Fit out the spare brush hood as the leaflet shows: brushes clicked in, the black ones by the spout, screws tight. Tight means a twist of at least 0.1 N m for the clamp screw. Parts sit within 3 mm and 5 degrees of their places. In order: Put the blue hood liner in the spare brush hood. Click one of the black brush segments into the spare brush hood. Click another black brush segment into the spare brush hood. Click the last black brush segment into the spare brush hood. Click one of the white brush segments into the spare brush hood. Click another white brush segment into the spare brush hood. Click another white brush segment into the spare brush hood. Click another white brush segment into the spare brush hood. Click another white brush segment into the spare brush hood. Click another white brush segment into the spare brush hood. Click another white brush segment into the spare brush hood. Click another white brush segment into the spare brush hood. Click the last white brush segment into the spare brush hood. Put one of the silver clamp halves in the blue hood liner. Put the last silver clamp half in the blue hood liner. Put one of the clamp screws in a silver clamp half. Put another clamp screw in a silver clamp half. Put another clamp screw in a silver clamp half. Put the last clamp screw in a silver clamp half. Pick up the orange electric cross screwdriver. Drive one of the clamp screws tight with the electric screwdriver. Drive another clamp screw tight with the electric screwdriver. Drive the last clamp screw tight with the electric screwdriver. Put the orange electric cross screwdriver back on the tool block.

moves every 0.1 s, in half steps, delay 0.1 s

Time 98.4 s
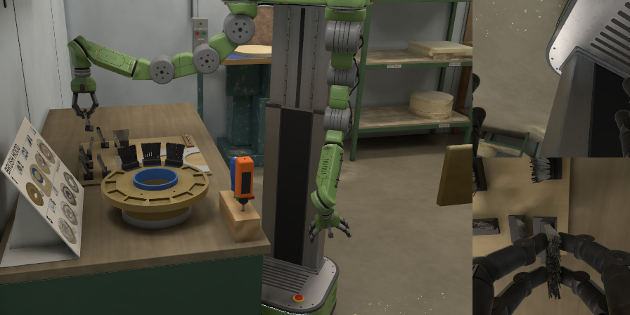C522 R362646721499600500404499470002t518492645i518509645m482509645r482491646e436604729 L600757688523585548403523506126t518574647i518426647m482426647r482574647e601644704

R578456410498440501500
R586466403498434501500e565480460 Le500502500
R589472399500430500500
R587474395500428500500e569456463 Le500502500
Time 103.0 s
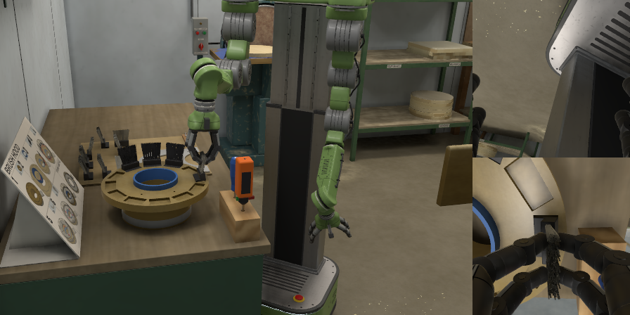C522 R480644603495600493597506524002t518492645i518509645m482509645r482491645e497597681 L600757688523585548403523506126t518574647i518426647m482426647r482574647e601644705

R507512501506500517500
R514510498507500521500i500462474m500462473
R513512501505500520500
R507518501
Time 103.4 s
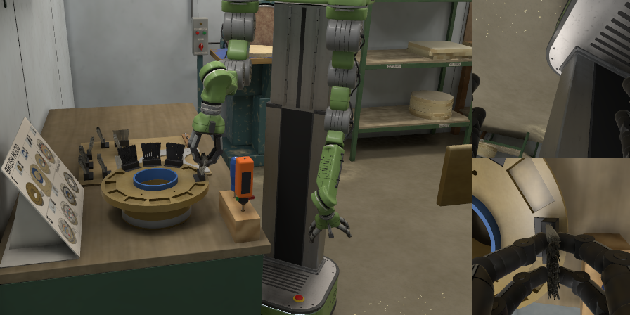C522 R481646603484599496596516524002t518492645i518509645m482509645r482491646e500598681 L600757688523585548403523506126t518574647i518426647m482426647r482574647e601644705

R503524501502500504500
R499530503
R499538503i500460472r500540471
R499538503
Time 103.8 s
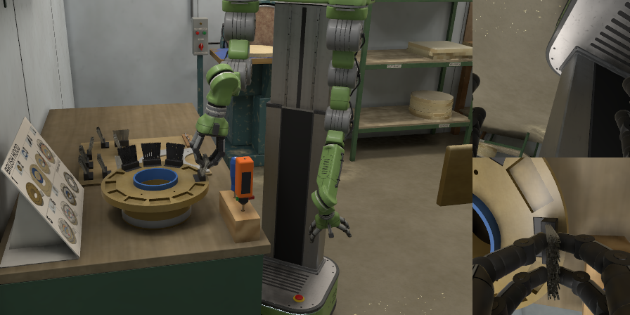C522 R482646603480598495595520524001t519492645i518509645m482508645r482491645e502599680 L600757688523585548403523506126t518574647i518426647m482426647r482574647e601644704

hold
hold
R499516503
R499498503
R498496501
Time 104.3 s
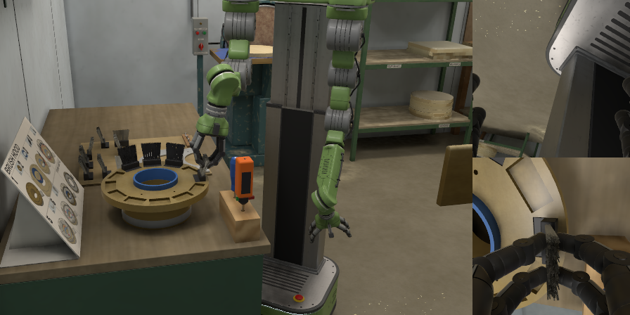C522 R482646603480598495595521524001t518491645i518509645m482508644r482490646e502599680 L600757688523585548403523506126t518574647i518426647m482426647r482574647e601644705

hold
R499496503
hold
hold
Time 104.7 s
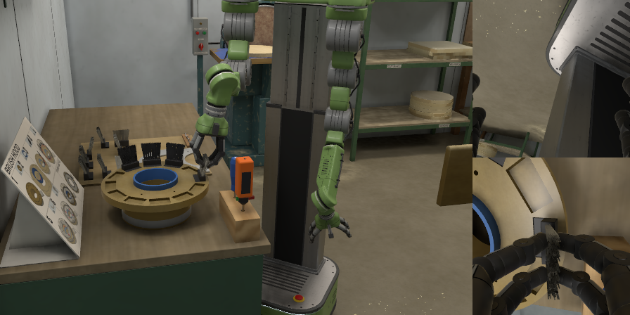C522 R482646603481598497595520524002t519491645i518509645m482508645r482491646e502598680 L600757688523585548403523506126t518574647i518426647m482426647r482574647e601644705

R499488503
R499478503
R498462501499500498500
R496444502497500497500
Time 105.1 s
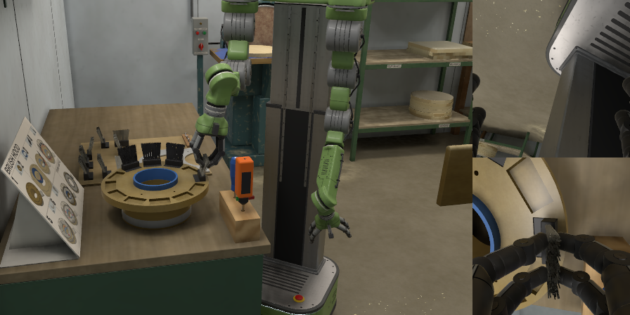C522 R482645603481598497595519524002t519492645i518509645m482508645r482491646e502598681 L600757688523585548403523506126t518574647i518426647m482426647r482574647e601644705

R499448507496502491500
R494456507493504485500
R492464501493504485500
R494474501495502489500
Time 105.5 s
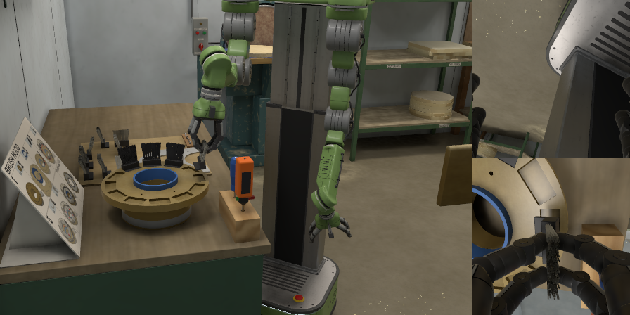C522 R481634603488599492597513522002t519491645i518509645m482508645r482491646e500593681 L600757688523585548403523506126t518574647i518426647m482426647r482574647e601644705

R496486502
R499494503499500498500
R502498504
hold
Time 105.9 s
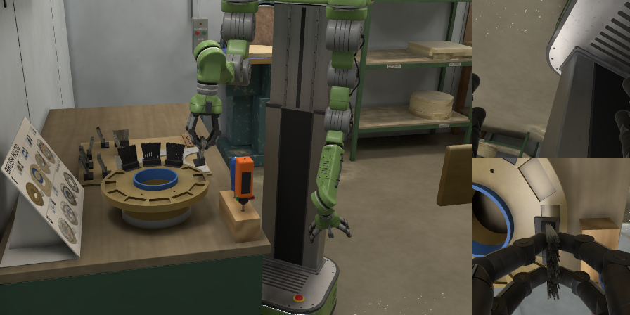C522 R480631603492599491597510521002t519491645i518509645m482508645r482491646e499592681 L600757688523585548403523506126t518574647i518426647m482426647r482574647e601644705

hold
hold
hold
R501500502
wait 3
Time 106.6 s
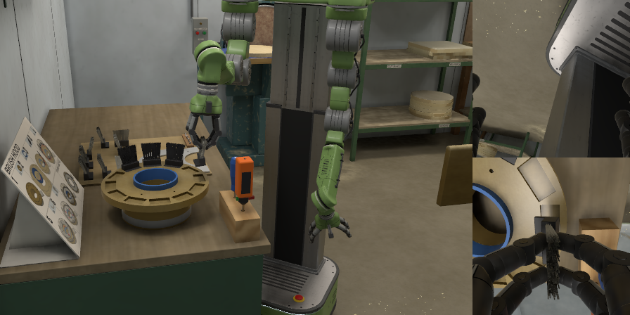C522 R481632603492599491597510521002t519491645i518509645m482508645r482491646e499592681 L600757688523585548403523506126t518574647i518426647m482426647r482574647e601644705

R499514503503498497500
R498530501504496494500
R498536501e496512500
R498534501e499512503
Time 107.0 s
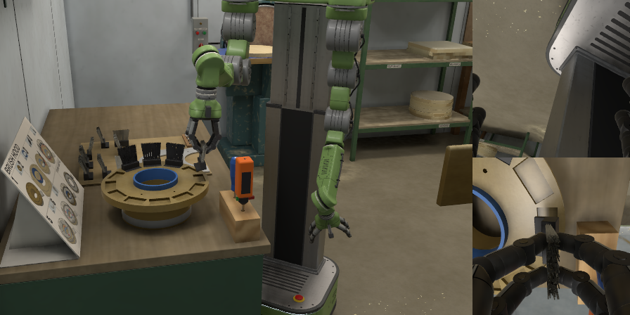C522 R481636602494600493597507523002t519491645i518509645m482508645r482491646e498593680 L600757688523585548403523506126t518574647i518426647m482426647r482574647e601644705

R502530504
R502526504
R502522504
R499518503
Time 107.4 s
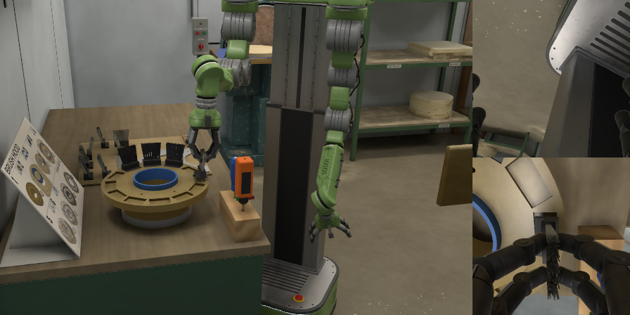C522 R481642602494600493597507523002t519491645i518509645m482508645r482491646e498596681 L600757688523585548403523506126t518574647i518426647m482426647r482574647e601644705

R494510505
R491506509
R497510508503498507500
R507512501507498516500
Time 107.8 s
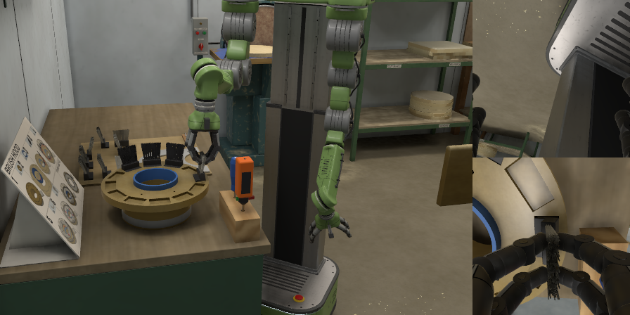C522 R480644603494600492597508523002t518491645i518509645m482508645r482491645e498598682 L600757688523585548403523506126t518574647i518426647m482426647r482574647e601644705

R513516499507500521500
R513520499506500519500
R507526501506500513500
R501534502504500505500
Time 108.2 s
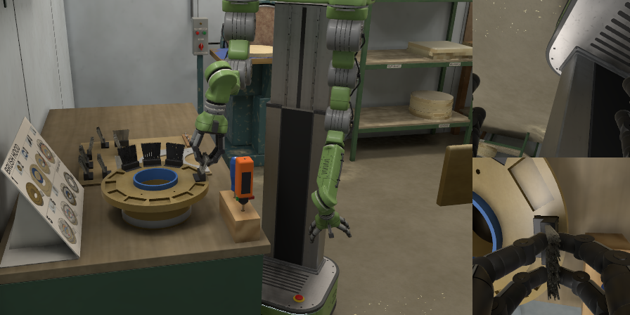C522 R482645603481598495595520524002t519491645i518509645m482508644r482491645e502598681 L600757688523585548403523506126t518574647i518426647m482426647r482574647e601644704

R501544502
R500552500
R499552498
hold
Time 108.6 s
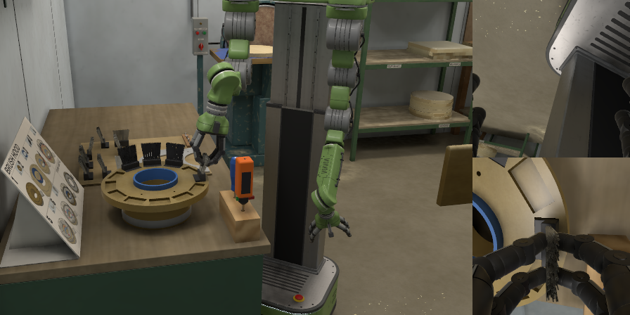C522 R482646603479597493595522523001t519491645i518509645m482507643r482490644e502599681 L600757689523585547403523506126t518574647i518426647m482426647r482574647e601644704

Ri500461472r500540473
hold
R500544496
R500526496
R500508496
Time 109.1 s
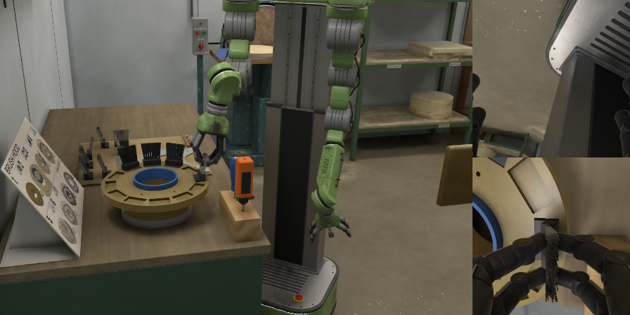C522 R482646603479597493595522523001t519491645i518508644m482507643r482489644e502599681 L600757689523585547403523506126t518574647i518426647m482426647r482574647e601644704

R500504496
hold
hold
hold
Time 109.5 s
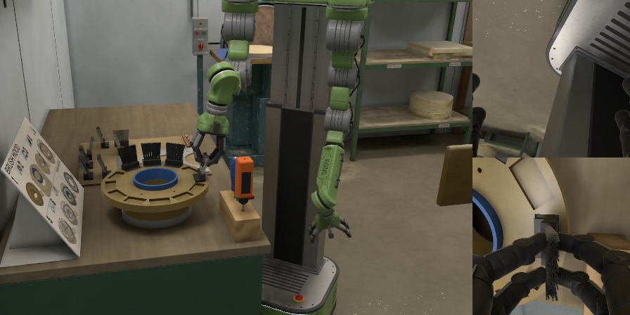C522 R482645602479598495595521524002t519491645i518509645m482507644r482490645e503598680 L600757688523585548403523506126t518574647i518426647m482426647r482574647e601644705

R500500504
R499488503
R499472503501500497500
R499458503498502495500
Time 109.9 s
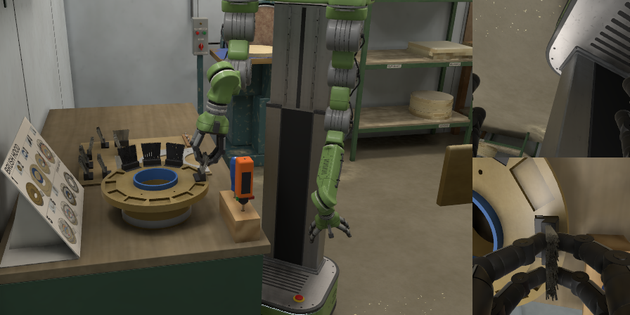C522 R482644602480598496595521524002t519491645i518509645m482507644r482490645e503597680 L600757688523585548403523506126t518574647i518426647m482426647r482574647e601644705

R495452504495502489500
R492454506493504485500
R491462504493504485500
R495474502495502489500
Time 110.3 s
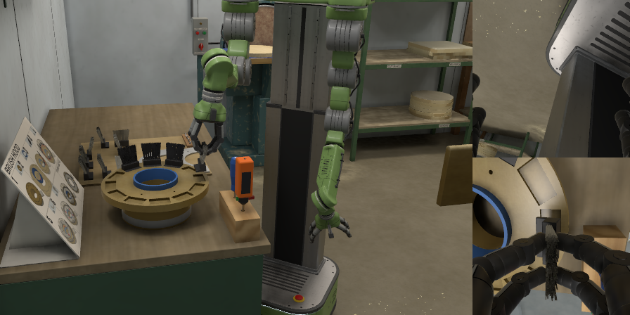C522 R481635603486599493596515522002t519491645i518509645m482507644r482490645e500593681 L600757688523585548403523506126t518574647i518426647m482426647r482574647e601644705

R496484502497500493500
R499494503
hold
hold
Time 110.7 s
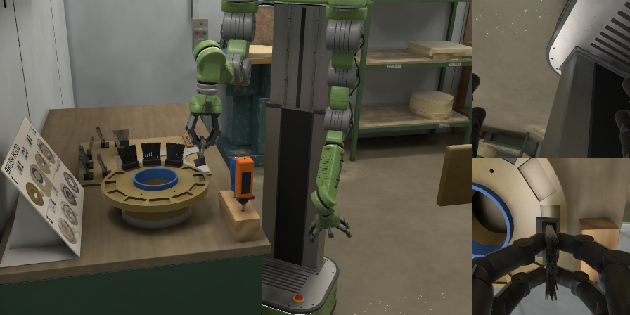C522 R480632603492599491597510521002t519491645i518509645m482507644r482490645e498592681 L600757688523585548403523506126t518574647i518426647m482426647r482574647e601644705

R503514501503498503500
R503530501506496504500
R503538501506496504500i500461473m500463473r500541471
R501534502
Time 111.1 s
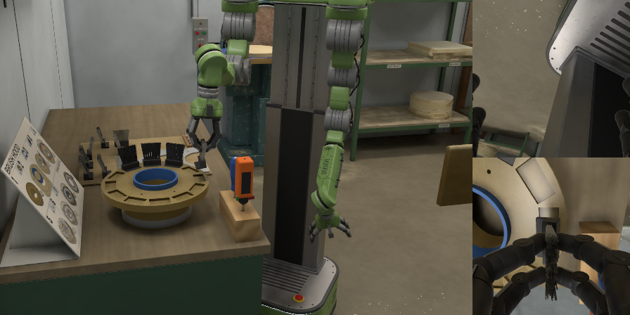C522 R481635603491599493597511523002t519491645i518509645m482507644r482490645e499593680 L600757688523585548403523506126t518574647i518426647m482426647r482574647e601644705

R499530503
R500528504
R500522504
R499518503498498501500
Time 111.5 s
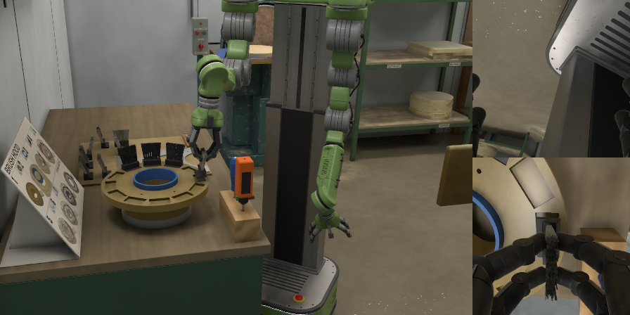C522 R481642603490599495597511523002t519491645i518509645m482507644r482490645e499596681 L600757688523585548403523506126t518574647i518426647m482426647r482574647e601644705

R496512506
R493506508
R496508506503500507500
R505512502507500516500
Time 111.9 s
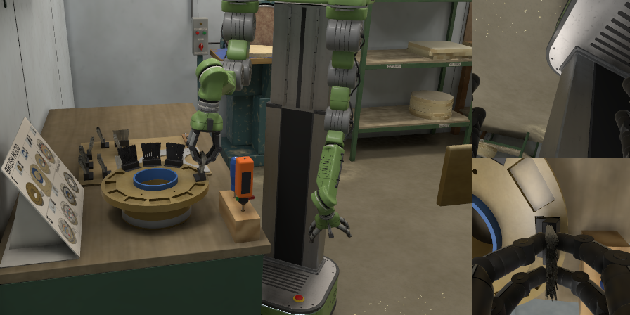C522 R480644603490599493596512524002t519491645i518509645m482507644r482490645e499599682 L600757688523585548403523506126t518574647i518426647m482426647r482574647e601644705

R514510498505500522500e523494492
R515512500505500520500
R509516500501500513500
R503524503
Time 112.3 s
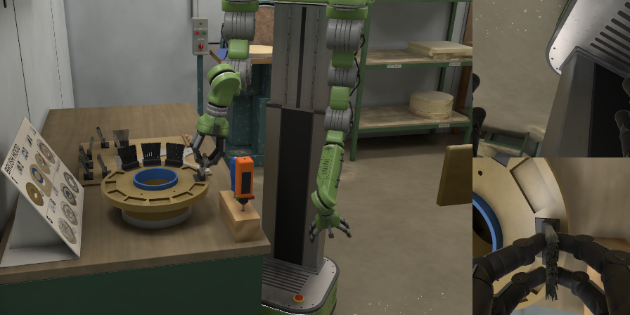C522 R482646603477597497594523525002t519491645i518509645m482507644r482490645e503598680 L600757688523585548403523506126t518574647i518426647m482426647r482574647e601644704

R502536504
R499544503
R499546503
Rm500464475r500541472
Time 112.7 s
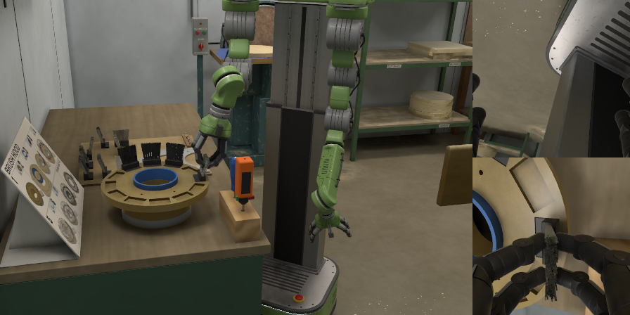C522 R482647603474596495593527524001t519491645i518508644m482507643r482489645e504599680 L600757689523585548403523506126t518574647i518426647m482426647r482574647e601644704

hold
hold
R499520503
R499500503
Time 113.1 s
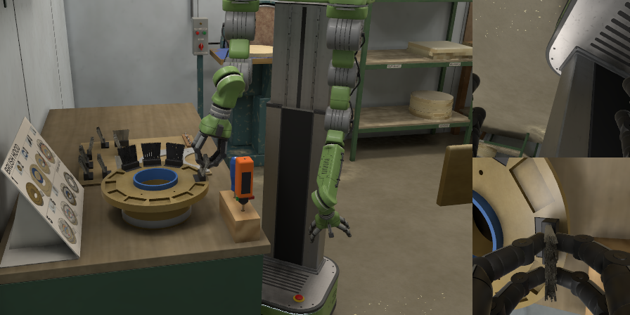C522 R483647603473596495593527524001t519490645i518508644m482507643r482489645e504599681 L600757689523585547403523506126t518574647i518426647m482426647r482574647e601644704

R498496501
R501496502
hold
hold
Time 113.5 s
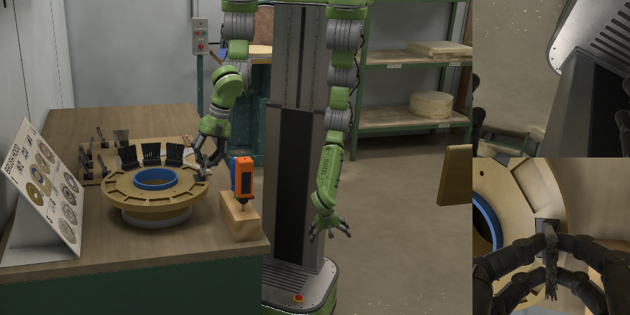C522 R482646603475597497594525525002t519491645i518508645m482507644r482489645e504598681 L600757688523585548403523506126t518574647i518426647m482426647r482574647e601644704

R501486502
R501474502
R499456503498500496500i500461471m500463473
R497438503496502491500
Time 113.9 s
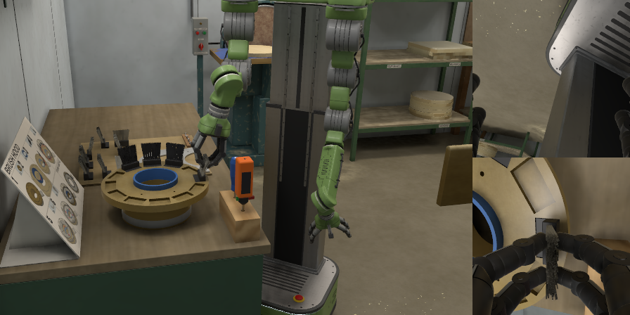C522 R482645602475597497594525525002t519491645i518509645m482508644r482490645e504598681 L600757688523585548403523506126t518574647i518426647m482426647r482574647e601644704

R497450508494504483500i500461472m500463473
R491460504493504479500
R489468500494502481500
R489478500495502485500
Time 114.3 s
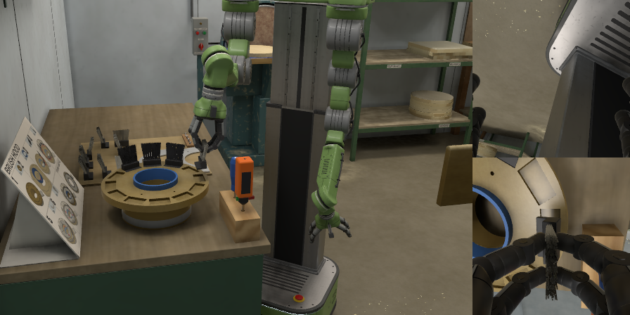C522 R481634603487599493597514522002t519491645i518508645m482508644r482490645e501593681 L600757688523585548403523506126t518574647i518426647m482426647r482574647e601644704

hold
hold
hold
R502498504
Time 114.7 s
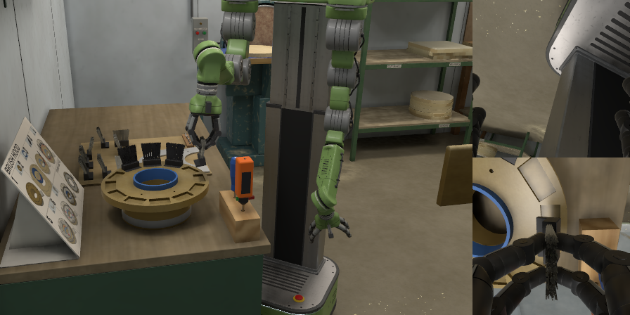C522 R481632603492599491597510521002t519491645i518508645m482508644r482490645e498592681 L600757688523585548403523506126t518574647i518426647m482426647r482574647e601644704

R501500502
R499512503502498499500
R499526503504496498500
R499532503
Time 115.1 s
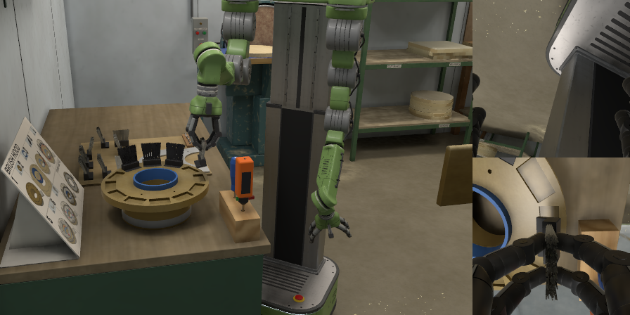C522 R481634603492599492597509522002t519491645i518508645m482508644r482490645e498592681 L600757688523585548403523506126t518574647i518426647m482426647r482574647e601644704

R499530503501498502500
R500528504
R502528504
R501522502
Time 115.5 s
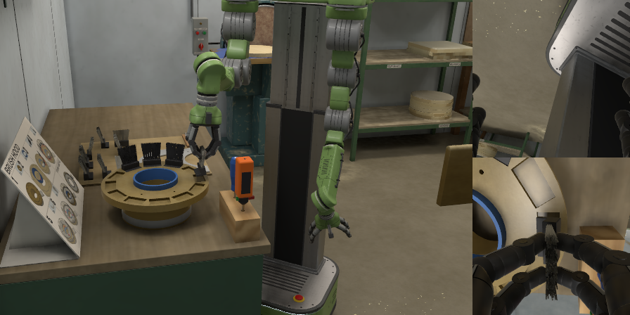C522 R480640603492599493597509523002t519491645i518508645m482508644r482490645e498596681 L600757688523585548403523506126t518574647i518426647m482426647r482574647e601644704

R499516503
R494510507
R491506509
R498504505501500508500
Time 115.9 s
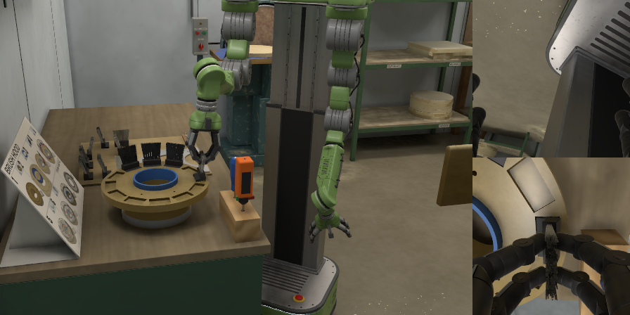C522 R480644603492599493597509523002t519491645i518508645m482508644r482490645e498598682 L600757688523585548403523506126t518574647i518426647m482426647r482574647e601644704

R509506500506500517500e517492494 Le499502498
R515510500505500522500
R515510500505500520500
R510514502
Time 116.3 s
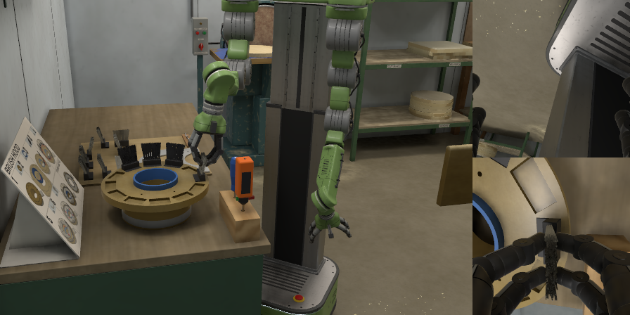C522 R481645603481598496595520524002t519491645i518508645m482507644r482490645e501598681 L600757688523585548403523506126t518574647i518426647m482426647r482574647e601644704

R505518502
R499524503500500500500
R499532503i500462474m500463474
R499532503i500461473
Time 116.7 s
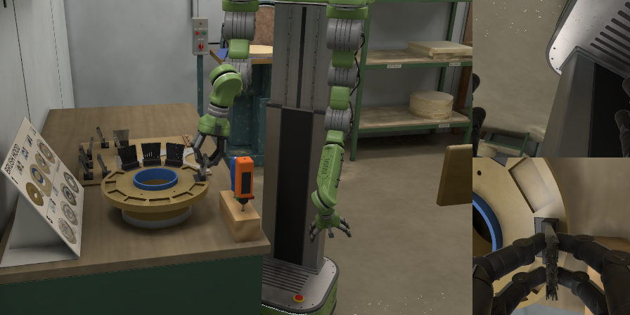C522 R482646603476597495594524524001t519491645i518508644m482507644r482490645e503599681 L600757688523585548403523506126t518574647i518426647m482426647r482574647e601644704

hold
hold
R497510503
R497494503
R499492503
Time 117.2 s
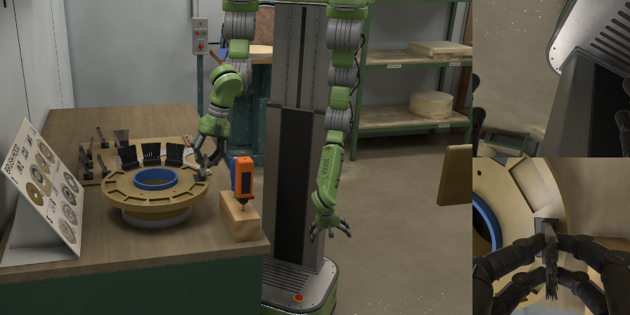C522 R482646603477597496594524524002t519491645i518508645m482508644r482490645e503599681 L600757688523585548403523506126t518574647i518426647m482426647r482574647e601644704

hold
hold
R499494503t500522487i500468480m500470481r500532480
R499496503t500508496i500488495m500489495r500512495
Rt500499500i500500501m500500501r500499500
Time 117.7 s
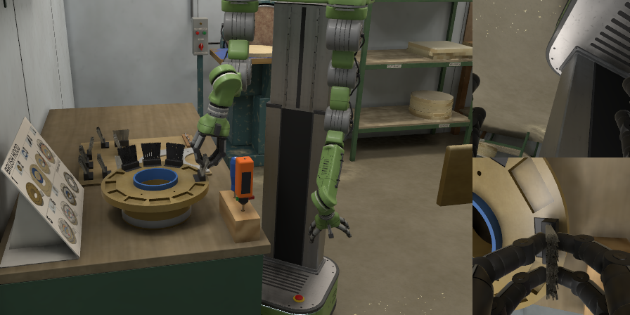C522 R482646603477597496594523524002t519491645i518509645m482508644r482490646e503599681 L600757688523585548403523506126t518574647i518426647m482426647r482574647e601644704

Rt500499500i500501500m500501500
Rt500499500i500501500m500501500r500499500
Rt500498499i500501499m500501499r500499499
Rt500497500i500502499m500502499r500497500
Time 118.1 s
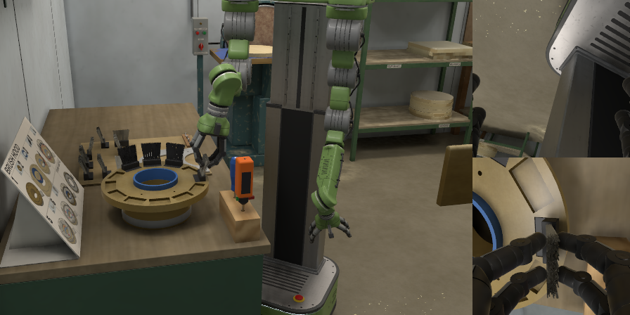C522 R482646603477597496594523524007t519488646i518512646m482511646r482488646e503599681 L600757688523585548403523506126t518574647i518426647m482426647r482574647e601644704

Ri500502499
R500498504t500499500r500498500
R502492504
R503482503t500499500i500501501m500502501
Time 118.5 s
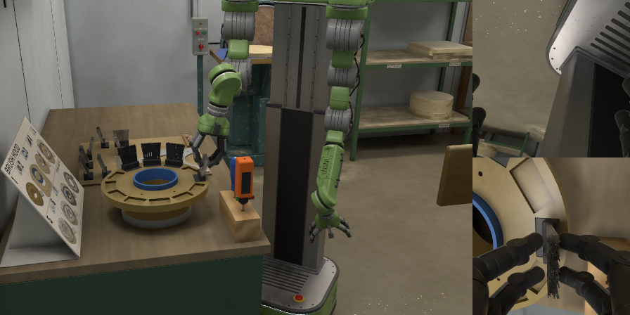C522 R482646603477597496594523524011t519486646i518514645m482512645r482485646e503598681 L600757688523585548403523506126t518574647i518426647m482426647r482574647e601644704

R506468504t500498501i500502501m500503501r500499500
R501456508
R487444515501500497500
R465442524502500495500
